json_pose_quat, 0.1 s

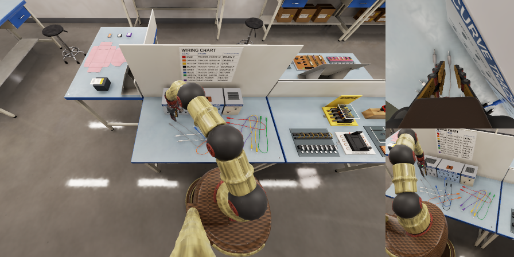R 653 341 80, 0 0 -100, 83 -56 0, 26. Base. Head 0 63. Camera 44 197 1084, 45 0 -90, 0 -100 0
{"arm": {"position": [0.653, 0.341, 0.080], "rotation": [0.002, -0.884, -0.467, 0.001], "gripper": 0.026}, "base": [0.000, 0.000, 0.000], "head": [-0.002, 1.103]}

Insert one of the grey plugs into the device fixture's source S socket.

{"arm": {"position": [0.653, 0.341, 0.075], "rotation": [0.001, -0.883, -0.469, 0.000]}}
